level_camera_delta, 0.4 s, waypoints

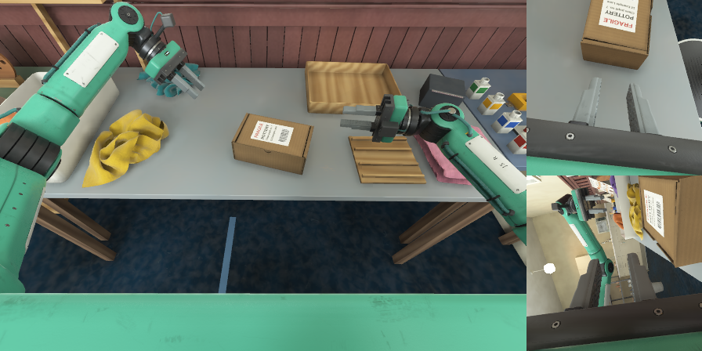R 210 398 470, -97 9 22, 9 100 -3, 30. L -185 396 581, 68 71 -20, -27 0 -96, 30. Base. Head 0 54. Camera 1342, 0 81 59, 100 0 0

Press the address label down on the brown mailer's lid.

R470512508495501483470 L500500500500500500500 B500500500
